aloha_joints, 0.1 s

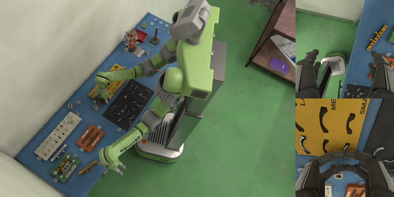R joints -32 13 26 61 151 113 8, 494 105 18, 4 19 -98, -98 20 0, 0, tips 19 -7 130, 18 6 131, -18 6 130, -18 -6 130. L joints 57 -22 80 53 123 144 -124, 297 532 129, 0 0 -100, 98 -18 0, 126, tips 18 74 147, 18 -74 147, -18 -74 147, -18 74 147. Torso joints 738. Base. Camera 150 791 1505, 2 -47 -88, -97 -21 9
[0.998, -0.385, 1.400, 0.919, 2.155, 2.505, -2.162, 1.00, 0.018, 0.074, 0.147, 0.018, -0.074, 0.147, -0.018, -0.074, 0.147, -0.018, 0.074, 0.147, -0.564, 0.218, 0.458, 1.069, 2.635, 1.965, 0.136, 0.00, 0.019, -0.007, 0.130, 0.018, 0.006, 0.131, -0.018, 0.006, 0.130, -0.018, -0.006, 0.130, 0.738, 0.000, 0.000, 0.000]

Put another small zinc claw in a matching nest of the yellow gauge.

[0.998, -0.385, 1.400, 0.919, 2.155, 2.505, -2.163, 1.00, 0.018, 0.074, 0.147, 0.018, -0.074, 0.147, -0.018, -0.074, 0.147, -0.018, 0.074, 0.147, -0.565, 0.221, 0.445, 1.064, 2.647, 1.943, 0.145, 0.00, 0.019, -0.005, 0.129, 0.018, 0.000, 0.127, -0.018, 0.001, 0.128, -0.018, -0.001, 0.128, 0.738, 0.000, 0.000, 0.000]
